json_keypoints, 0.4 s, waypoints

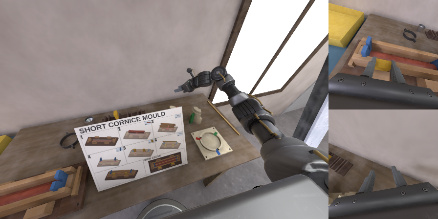R 756 -270 149, 60 52 -61, 66 -75 1, 46. L 268 598 101, 82 6 -57, 7 -100 0, 38. Base. Camera 128 -22 589, 70 -16 -69, -23 -97 0
{"right": {"points": [684.7, -332.1, 222.1, 734.6, -245.1, 148.4, 778.1, -294.9, 148.7]}, "left": {"points": [169.0, 590.8, 169.1, 269.6, 568.9, 100.9, 265.5, 627.2, 101.2]}, "base": [0.0, 0.0, 0.000]}

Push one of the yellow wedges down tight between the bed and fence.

{"right": {"points": [686.5, -329.5, 221.9, 736.3, -242.9, 147.8, 779.7, -292.8, 148.2]}, "left": {"points": [170.3, 590.7, 150.5, 270.4, 573.4, 82.0, 266.9, 622.1, 82.1]}}
